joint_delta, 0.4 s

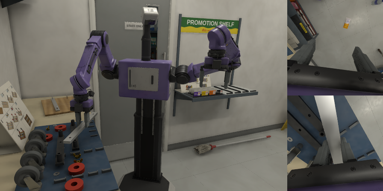R joints 142 -4 4 92 17 -59 14, 546 -199 147, 0 0 -100, -12 99 0, 30. L joints 151 68 55 97 58 142 151, 437 392 357, 0 0 -100, 0 100 0, 94. Torso joints 780. Base. Camera 1354 279 550, -94 -21 -27, -22 97 2

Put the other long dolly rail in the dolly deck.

R622551357672518549574490 L501501500501499500500500 B500500500
